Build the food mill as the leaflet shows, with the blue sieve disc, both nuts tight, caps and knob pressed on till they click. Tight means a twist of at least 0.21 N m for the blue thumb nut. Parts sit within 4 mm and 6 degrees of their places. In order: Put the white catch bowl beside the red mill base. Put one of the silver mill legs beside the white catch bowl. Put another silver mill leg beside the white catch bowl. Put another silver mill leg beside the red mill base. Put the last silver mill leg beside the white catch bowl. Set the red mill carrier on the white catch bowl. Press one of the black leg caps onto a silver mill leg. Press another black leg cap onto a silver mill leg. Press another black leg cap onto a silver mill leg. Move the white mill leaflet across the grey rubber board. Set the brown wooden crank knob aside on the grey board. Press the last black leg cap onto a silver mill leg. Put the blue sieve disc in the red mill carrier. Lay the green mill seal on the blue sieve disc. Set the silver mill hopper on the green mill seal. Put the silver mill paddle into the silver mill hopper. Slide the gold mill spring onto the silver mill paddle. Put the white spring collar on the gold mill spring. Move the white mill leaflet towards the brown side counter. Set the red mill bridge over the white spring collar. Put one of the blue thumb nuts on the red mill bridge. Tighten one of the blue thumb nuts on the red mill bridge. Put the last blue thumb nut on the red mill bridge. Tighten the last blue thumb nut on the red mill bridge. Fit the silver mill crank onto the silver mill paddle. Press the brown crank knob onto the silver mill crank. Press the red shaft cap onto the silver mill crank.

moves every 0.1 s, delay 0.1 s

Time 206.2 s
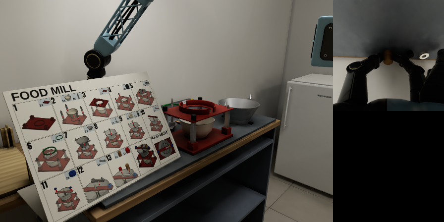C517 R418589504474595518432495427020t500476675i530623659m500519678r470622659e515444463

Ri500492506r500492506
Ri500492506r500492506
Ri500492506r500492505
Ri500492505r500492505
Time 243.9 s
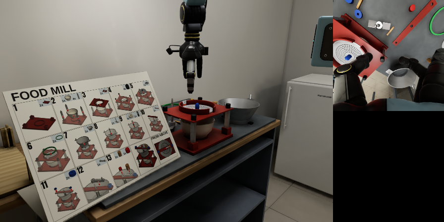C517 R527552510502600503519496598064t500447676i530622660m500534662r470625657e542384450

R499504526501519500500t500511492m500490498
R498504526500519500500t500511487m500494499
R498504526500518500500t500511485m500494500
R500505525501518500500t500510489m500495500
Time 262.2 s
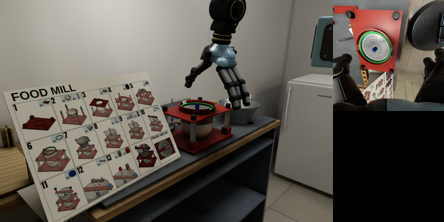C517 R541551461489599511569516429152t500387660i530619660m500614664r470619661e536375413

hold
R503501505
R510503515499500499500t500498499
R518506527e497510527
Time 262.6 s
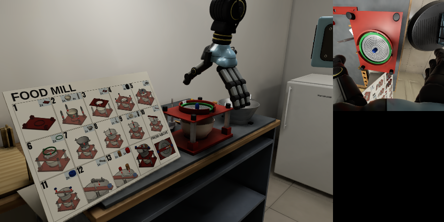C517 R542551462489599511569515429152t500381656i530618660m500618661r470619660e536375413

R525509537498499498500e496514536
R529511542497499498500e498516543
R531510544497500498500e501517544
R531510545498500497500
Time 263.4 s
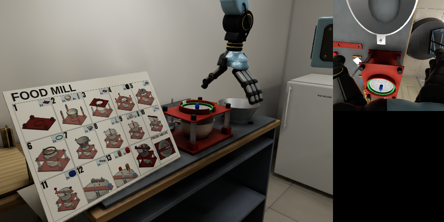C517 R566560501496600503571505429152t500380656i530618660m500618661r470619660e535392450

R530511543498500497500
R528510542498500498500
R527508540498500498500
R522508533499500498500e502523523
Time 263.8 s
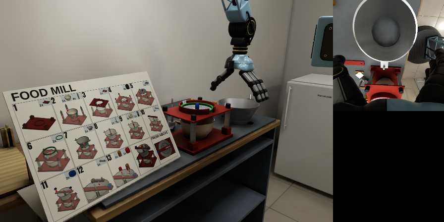C517 R577565517499600500571500430152t500380656i530618660m500618661r470619660e536400462

R514508522
R508507512500500499500
R504504505
R501501502
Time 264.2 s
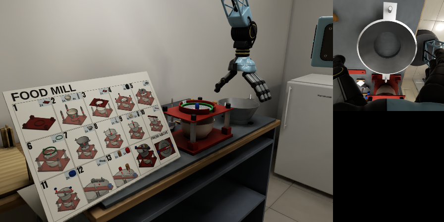C517 R583568526501600498571498430152t500380656i530618660m500618661r470619660e536409470

hold
hold
hold
hold
hold
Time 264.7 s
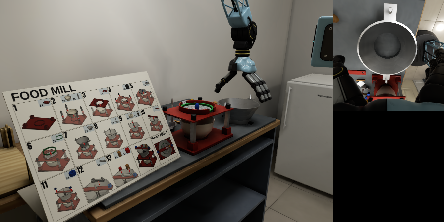C517 R583568526501600499571498430152t500380656i530618660m500618661r470619660e537409470

R499509500t500504504i500497502m500497502r500496502
R498519499500501500500t500506505i500494503m500494502r500494503
R498522499t500506506r500494503
R499518499t500505504i500495503m500496502r500495503
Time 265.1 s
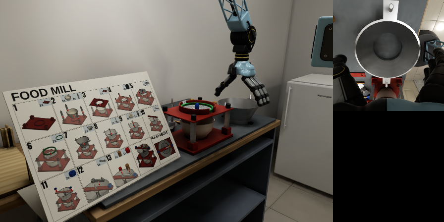C517 R582574526502600498570498429152t500384660i530613663m500612663r470613663e536413473

R500510500i500499500m500500501r500498501
Ri500498501m500499501r500498501
hold
hold
Rt500501501i500499501m500497502r500499501
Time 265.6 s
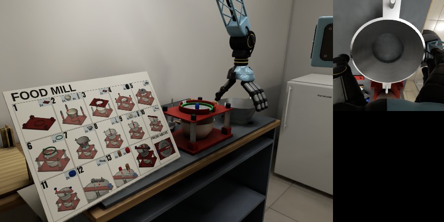C517 R582577525501600499570498429152t500387662i530611664m500610665r470610664e536415475

Rt500504504i500496504m500495505r500496504
Rt500505504i500496504m500495504
Rt500506504i500494504m500494504r500495504
Rt500507505i500493505m500492505r500493505
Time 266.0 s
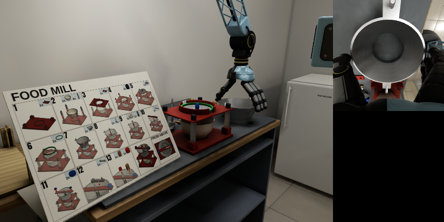C517 R582577526501600499570498429152t500390665i530608667m500606668r470607668e536415475

Ri500494504m500494504r500494504
Ri500495503m500495503r500494504
Rt500500499i500495504m500501500r500494504
Rt500500499i500495503r500495503
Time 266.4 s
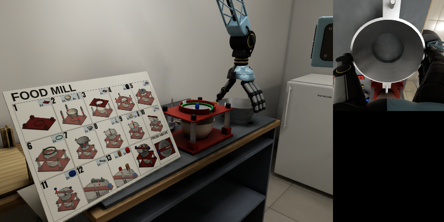C517 R582577526501600499570498429152t500394668i530600672m500602671r470600673e536415474

Ri500495503r500495503
Rt500497498i500494503m500499500r500495503
Rt500499500i500498501m500495502r500498501
Rt500507504i500495502m500492504r500495502
Rt500515507i500491503m500489505r500491503
Rt500517508i500490504m500489505r500490504
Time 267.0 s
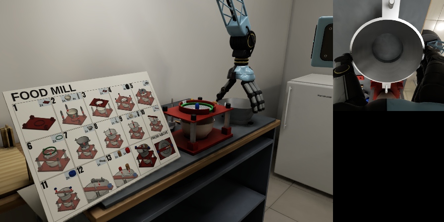C517 R582577525502600498570498429152t500396668i530595675m500599673r470595675e536415474

Ri500490504m500488505r500490504
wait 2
R499497500t500514507
R499491500
R499481499
R497472496e497481483
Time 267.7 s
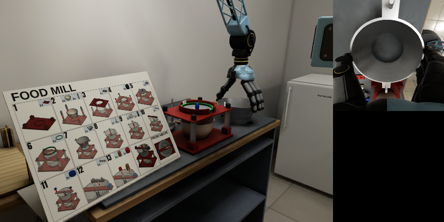C517 R582574526501600499570498429152t500395668i530594675m500599673r470594676e537412472

R490464490e493475472
R482461483e492470464
R476463476500501500500e490469458
R472467472e489472455
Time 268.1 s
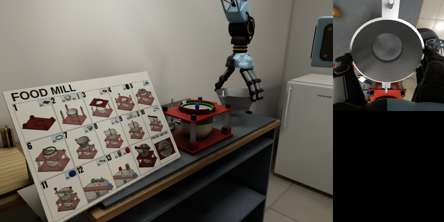C517 R578561521501600499570498429152t500395668i530594675m500598673r470594676e535403463

R468473469500500500500e489475453
R467476467
R466477467
R466477467
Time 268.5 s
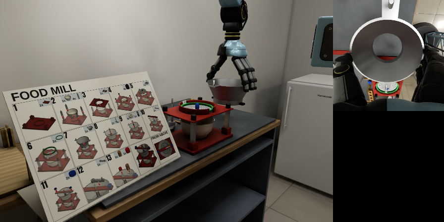C517 R563548506501600500570499428152t500395668i530594675m500598673r470594676e530388437

R467477467
R467477467
R467477467
R466478467e501488451
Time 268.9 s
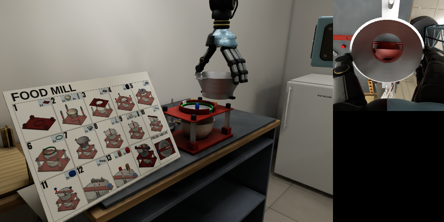C517 R549538491501600499570499428152t500395668i530594675m500598673r470594676e531380416

R465481467e501491452
R466486466e502493457
R470498470e499499469
R476511477e493506483
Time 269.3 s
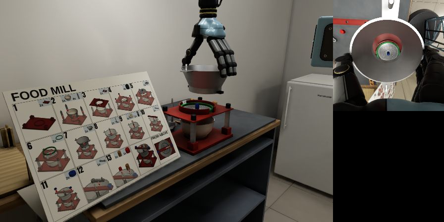C517 R537531478502600499570498428152t500395668i530594675m500598673r470594676e531377400

R486518488e490510497
R494517495500500501500e492509505
R500511499e496506507
Re499502504
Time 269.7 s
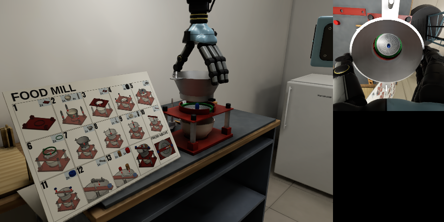C517 R530538471501600499570498428152t500395668i530594675m500598673r470594676e527382397

hold
hold
hold
hold
hold
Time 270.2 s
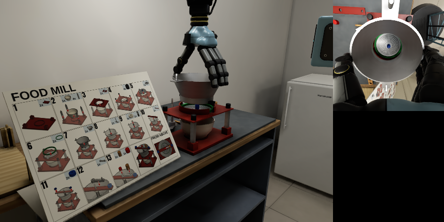C517 R530539471501600499570499428152t500395668i530594675m500598673r470594676e527381397

R500500499
R501502498500501499500
R502504498
R501504498501500499500
R501503499
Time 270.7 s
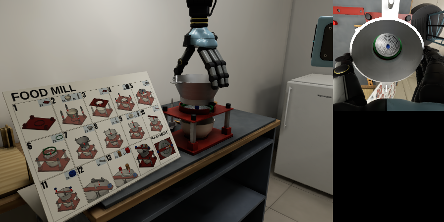C517 R530540471502600499569498428152t500395668i530594675m500598673r470594676e526382397

R500503499
R500503500
R500504500
R500504500
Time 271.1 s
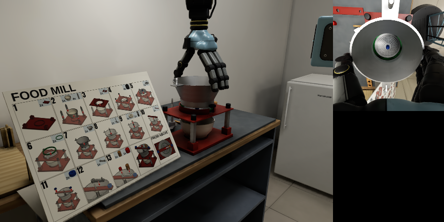C517 R530542471503600500569498428152t500395668i530594675m500598673r470594676e525383397

R500504500
R500504501
R501504500
R500504500
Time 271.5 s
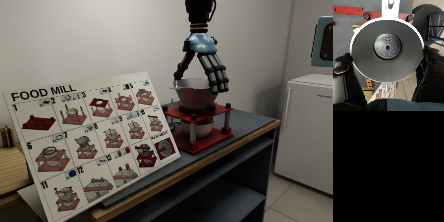C517 R530544471503600500569498428152t500395668i530594675m500598673r470594676e524385399

R500504499
R500499500
hold
hold
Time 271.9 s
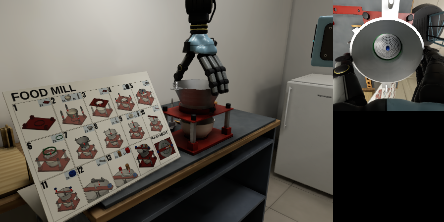C517 R530545471503600500569498428152t500395668i530594675m500598673r470594676e524385399

Rt500514507i500490504m500490505
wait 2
Rt500513507i500491504m500491504
R500500500t500506504i500496502m500496502r500496502
Rt500501500i500501500m500500499r500501500
Rt500500499i500501499m500501499
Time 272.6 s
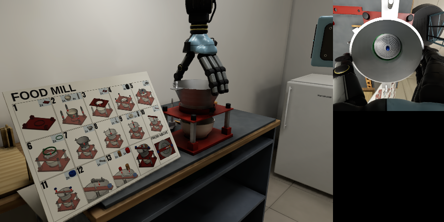C517 R530545471503600500569498428152t500394667i530595676m500599673r470594676e524385399

Rt500500499i500501499m500501499r500501499
Rt500499499i500501499m500501499r500501499
Rt500498499i500502499m500502499r500502499
Rt500494496i500506496m500506496r500506496
Rt500490491i500514490m500511492r500513490
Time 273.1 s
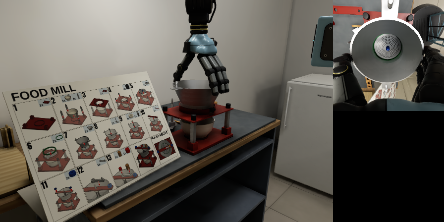C517 R530545471503600500569498428152t500391665i530597674m500602671r470597674e524385399

Rt500490492i500515490m500511492r500515489
Rt500494495i500512492m500508494r500512491
Rt500498499
Rt500501501r500503498
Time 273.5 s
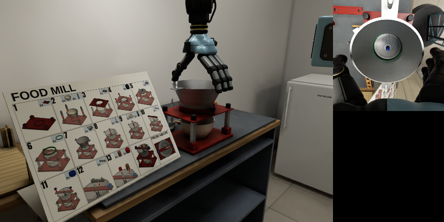C517 R530545471502600500569498428152t500383658i530612664m500612663r470611664e524385399

R500493500t500502502
R500480500
R500474499
R501475500
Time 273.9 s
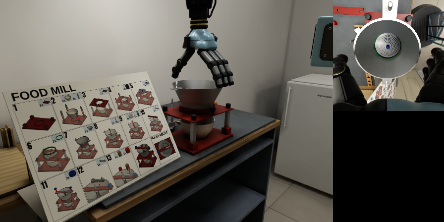C517 R530538470502600500569499428152t500385660i530613663m500613663r470612663e528381395

R500484500
R500493501
hold
hold
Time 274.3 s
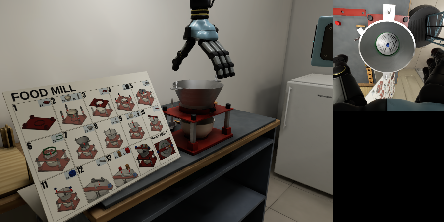C517 R530533471502600500569498428152t500385660i530613663m500613663r470612663e530379393

hold
Rt500501501i500501499m500499501r500502499
Rt500507506i500504498m500494505r500505498
Rt500515512i500507497m500485511r500509496
Rt500520514i500509496m500481513r500509496
Rt500518511i500504499m500483510r500504499
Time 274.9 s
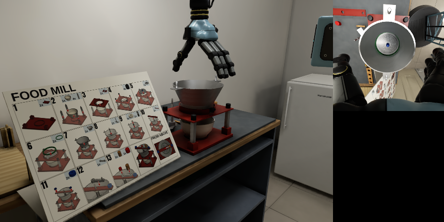C517 R530534471502600500569498428152t500390665i530617661m500607668r470618661e530379393

Ri500503498m500490506r500503498
Ri500502498
hold
Rm500499501
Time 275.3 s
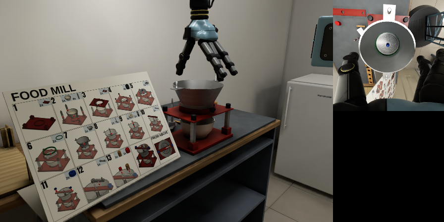C517 R530534471502600500569498428152t500407675i530624658m500591678r470623658e530379393

R499500501500498500500t500504500m500495500
R497500503499496500500t500508500m500492500
R496500505499494500500t500510500m500490500
R497500506500493500500t500511500m500490500
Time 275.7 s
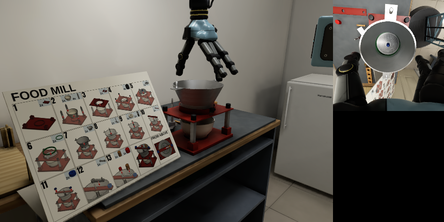C517 R530534472502600499572498431148t500413676i530625657m500584678r470623658e530379395

R497499506500492500500t500510500m500490500
R496499506500491500500t500508500m500490500
R494499507500490500500t500506500m500490500
R494499508500489500500t500506500m500489500
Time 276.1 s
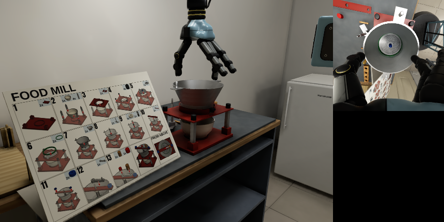C517 R528533474503600500581498441124t500424676i530625657m500572679r470623658e530379397

R494499508500488500500t500506500m500489500
R494500509500488500500t500507499m500489499
R493500509500488499500t500508499m500489499
R493499508500489499500t500508500m500489500
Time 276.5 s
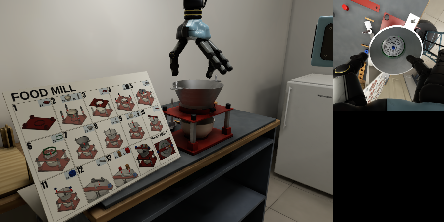C517 R525533478503600500590497456103t500432676i530625657m500558678r470623658e530379400

R494499508500488500500t500508500m500489500
R494499509500488500500t500509500m500489500
R494499509500488500500t500509500m500489500
R493500508500488500500t500510500m500488500
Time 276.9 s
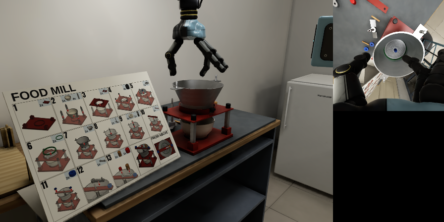C517 R522533482504600501596496474082t500440676i530625657m500545678r470623658e530379403

R494500508500488500500t500509500m500488500
R494499509499488500500t500509500m500488500
R493499509499488500500t500510500m500488500e499502507
R494500509500488500500t500511500m500495500
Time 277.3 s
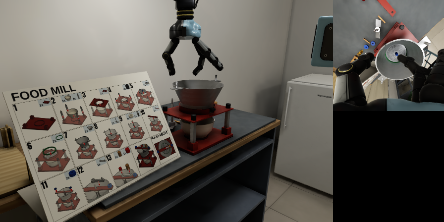C517 R519533485504600500599496490060t500449676i530625657m500533678r470623658e530379406

R494500509500488500500t500512500m500495500
R494500509500488500500t500512500
R493501509500488500500t500512500
R493501508500488500500t500505500
